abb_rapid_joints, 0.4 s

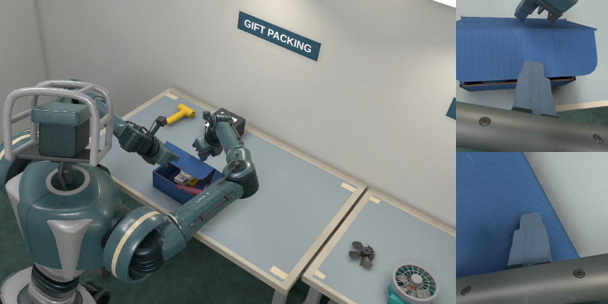R joints 101 15 -108 67 116 -62 -26, 576 -7 132, 9 34 -94, 95 -31 -2, 0. L joints 94 24 -85 127 51 -91 87, 435 4 216, 70 -19 -69, -26 -97 0, 0. Torso joints 343. Base. Camera -525 -781 1312, 65 40 -65, 58 -81 9
T_ROB_R: MoveAbsJ [101.2,14.9,-108.2,67.5,116.1,-62.0,-25.7], vmax, fine, tool0;
T_ROB_R: g_MoveTo 0.0;
T_ROB_L: MoveAbsJ [94.4,24.3,-85.2,127.4,50.8,-90.9,86.8], vmax, fine, tool0;
T_ROB_L: g_MoveTo 0.0;
Set_torso [343.2];
Set_base [0.0,0.0,0.0];

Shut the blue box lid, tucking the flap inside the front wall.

T_ROB_R: MoveAbsJ [101.0,14.9,-108.3,67.5,116.1,-62.0,-25.6], vmax, fine, tool0;
T_ROB_R: g_MoveTo 0.2;
T_ROB_L: MoveAbsJ [92.5,21.3,-87.0,125.8,48.3,-90.4,87.7], vmax, fine, tool0;
T_ROB_L: g_MoveTo 0.2;
